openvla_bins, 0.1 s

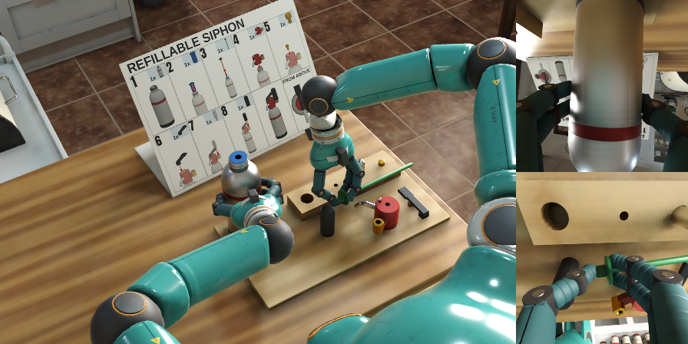R 162 46 1368, 22 78 59, 84 -45 29, 11, tips 0 -14 145, 12 15 146, -12 16 146. L -25 40 1314, -20 -29 94, -96 23 -13, 64, tips 0 45 145, 12 -36 147, -12 -36 146. Base. Camera 1916, -6 -70 -71

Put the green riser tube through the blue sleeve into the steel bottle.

128 126 126 128 128 128 0 128 128 128 128 128 128 128 128 128 128 128 128 128 128 128 101 128 128 128 128 128 128 128 128 128 128 128 128
